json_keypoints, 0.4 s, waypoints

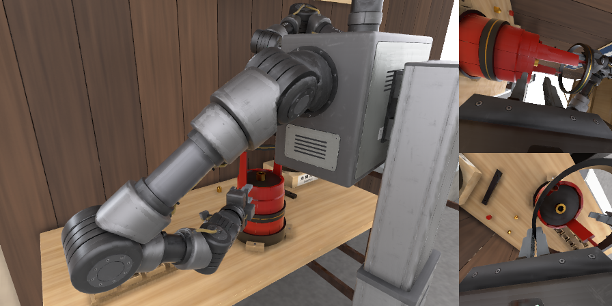R 408 -93 360, -1 -1 -100, -76 65 0, 6. L 286 87 219, 41 -91 0, 0 0 100, 32. Base. Camera -227 657 631, 68 -65 -35, -69 -72 0
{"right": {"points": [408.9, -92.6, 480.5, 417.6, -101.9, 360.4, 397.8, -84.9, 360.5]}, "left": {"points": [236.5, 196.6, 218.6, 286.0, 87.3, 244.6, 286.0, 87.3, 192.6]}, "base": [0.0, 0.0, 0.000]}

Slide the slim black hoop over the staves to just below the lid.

{"right": {"points": [409.8, -86.8, 465.4, 415.5, -97.6, 345.6, 400.2, -84.5, 345.4]}, "left": {"points": [236.5, 196.9, 218.5, 286.0, 87.6, 244.6, 286.0, 87.5, 192.6]}, "base": [0.1, 0.0, 0.000]}
